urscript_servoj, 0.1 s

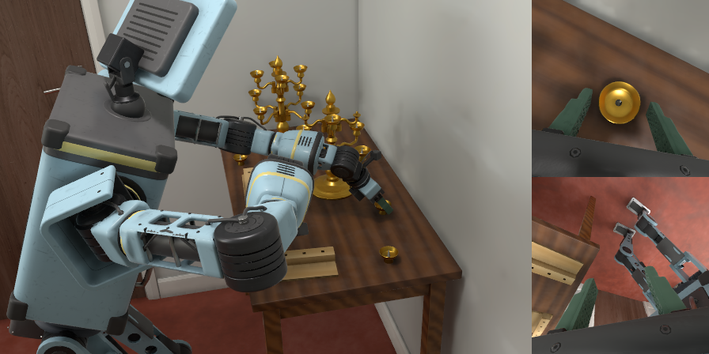R joints 132 48 -106 128 -65 73 -60, 333 -147 253, -25 20 -95, -72 -70 4, 60. L joints 84 23 -69 51 37 -54 51, 733 280 36, 55 14 -82, 25 -97 0, 68. Torso joints 434. Base. Camera 249 -1234 1055, 9 86 -50, 99 -14 -8
servoj([2.2981, 0.8318, -1.8510, 2.2324, -1.1289, 1.2728, -1.0452]) # right
rq_move(116) # right
servoj([1.4630, 0.3992, -1.2086, 0.8873, 0.6451, -0.9450, 0.8907]) # left
rq_move(97) # left
set_torso([0.434])
set_base([0.000, 0.000, 0.0000])

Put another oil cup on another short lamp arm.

servoj([1.4641, 0.3723, -1.2069, 0.8235, 0.6459, -0.9095, 0.8683]) # left
set_base([0.000, 0.000, -0.0001])
